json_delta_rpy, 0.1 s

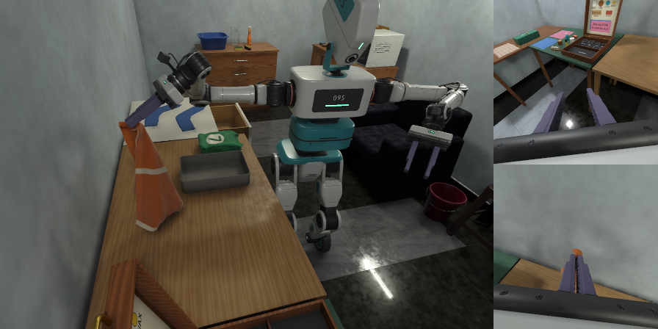R 368 -748 1222, 26 -80 -54, -95 -32 1, 4. L 476 173 1047, 65 -55 -53, -65 -76 0, 50. Base. Camera 1133 -516 1592, -81 12 -58, 13 99 2

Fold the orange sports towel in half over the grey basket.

{"right": {"position": {"x": -9.8, "y": -4.4, "z": -0.1}, "rotation": {"roll": 0.0, "pitch": -0.1, "yaw": -0.6}, "grip": 0.02}, "left": {"position": {"x": 0.5, "y": -1.0, "z": -0.1}, "rotation": {"roll": 0.0, "pitch": 0.0, "yaw": -0.2}}, "base": {"forward": 0.4, "left": 0.0, "turn_left": 0.5}}
